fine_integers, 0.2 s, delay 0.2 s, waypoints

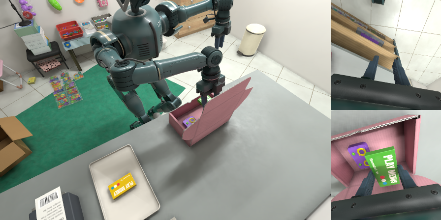R 550 -80 116, 26 -7 -96, 24 97 0, 54. L 373 268 151, 13 0 -99, 0 100 0, 35. Base. Camera 713 -537 661, -42 44 -79, 74 67 -2
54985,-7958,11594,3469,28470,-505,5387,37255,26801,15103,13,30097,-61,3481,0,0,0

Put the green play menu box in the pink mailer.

55070,-8239,8064,3511,28452,-480,4445,37254,26798,15106,31,30100,-59,3481,-20,-23,5
